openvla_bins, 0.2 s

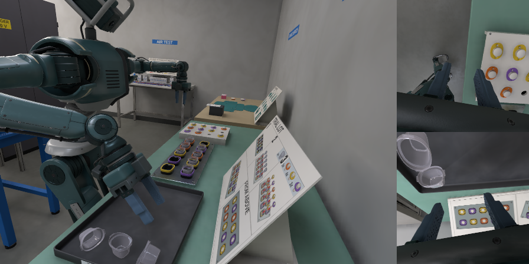R -102 172 481, 52 85 10, 15 -21 97, 66. L -110 -188 1317, -7 94 32, 92 19 -34, 38. Base. Camera 414, 7 -95 -31

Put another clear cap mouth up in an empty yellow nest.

120 144 103 128 126 130 152 128 128 128 128 128 128 89 128 128 128
